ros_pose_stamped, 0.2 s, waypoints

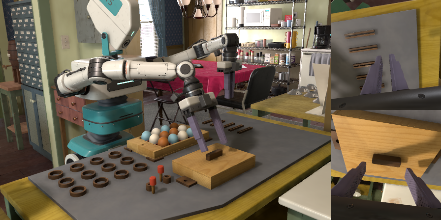R 726 -129 101, 48 -5 -88, 10 100 0, 87. L 471 360 138, 0 0 -100, 9 100 0, 16. Base. Camera 1308 -964 494, -66 70 -26, 73 68 -3
right_pose: {position: {x: 0.7264, y: -0.1288, z: 0.1014}, orientation: {x: 0.047, y: 0.968, z: -0.012, w: 0.247}}
right_gripper: {position: 0.0868}
left_pose: {position: {x: 0.4712, y: 0.3601, z: 0.1376}, orientation: {x: 0.044, y: 0.999, z: 0.001, w: 0.001}}
left_gripper: {position: 0.0158}
base: {forward: 0.0000, left: 0.0000, turn_left: 0.000}

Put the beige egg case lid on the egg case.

right_pose: {position: {x: 0.7258, y: -0.1276, z: 0.0889}, orientation: {x: 0.047, y: 0.968, z: -0.013, w: 0.247}}
